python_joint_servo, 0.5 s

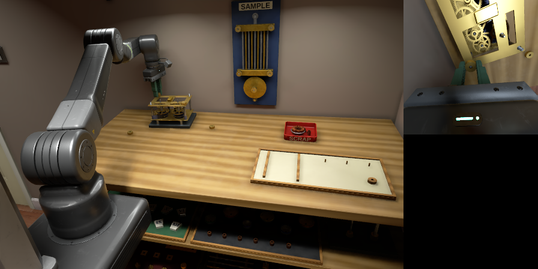R joints -14 76 18 0 86 -65, 817 115 122, 0 0 -100, -98 20 0, 22. Torso joints 533. Base. Camera -381 -472 592, 84 27 -47, 27 -96 -8
arm.servo_j([-0.236, 1.319, 0.313, -0.001, 1.510, -1.137])
arm.gripper.move(0.022)
torso.move(0.533)
base.move(0.000, 0.000, 0.000)

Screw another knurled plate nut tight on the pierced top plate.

arm.servo_j([-0.235, 1.318, 0.315, 0.002, 1.509, -0.055])
arm.gripper.move(0.000)
